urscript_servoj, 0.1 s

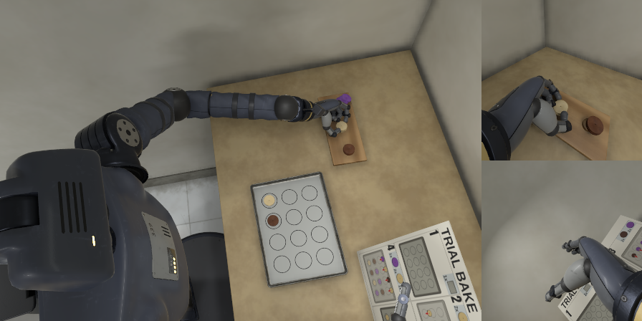R joints 6 38 -12 131 -27 -41 149, 556 -246 370, 81 56 17, 55 -83 11, 96, tips 15 -12 123, 21 106 124, 4 106 125, -13 107 122, -28 104 102. L joints 22 40 -33 86 22 -37 86, 645 279 29, 41 -53 -74, -80 -61 0, 16, tips 17 -24 107, 17 -66 108, 6 -43 73, -9 -40 65, -22 -40 58. Torso joints 767. Camera 320 -185 1091, -1 40 -92, 95 -27 -12
servoj([0.1020, 0.6642, -0.2069, 2.2894, -0.4796, -0.7237, 2.6022]) # right
rq_move(0) # right
set_thumb([0.015, -0.012, 0.123]) # right
set_index([0.021, 0.106, 0.124]) # right
set_middle([0.004, 0.106, 0.125]) # right
set_ring([-0.013, 0.107, 0.122]) # right
set_little([-0.028, 0.104, 0.102]) # right
servoj([0.3898, 0.6994, -0.5707, 1.5007, 0.3802, -0.6457, 1.4961]) # left
rq_move(212) # left
set_thumb([0.017, -0.024, 0.107]) # left
set_index([0.017, -0.066, 0.108]) # left
set_middle([0.006, -0.043, 0.073]) # left
set_ring([-0.009, -0.040, 0.065]) # left
set_little([-0.022, -0.040, 0.058]) # left
set_torso([0.767])

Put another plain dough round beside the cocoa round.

servoj([0.3963, 0.7117, -0.5646, 1.5298, 0.3929, -0.6747, 1.4960]) # left
rq_move(222) # left
set_thumb([0.017, -0.025, 0.106]) # left
set_index([0.018, -0.063, 0.107]) # left
set_middle([0.006, -0.043, 0.070]) # left
set_ring([-0.010, -0.041, 0.062]) # left
set_little([-0.022, -0.040, 0.056]) # left
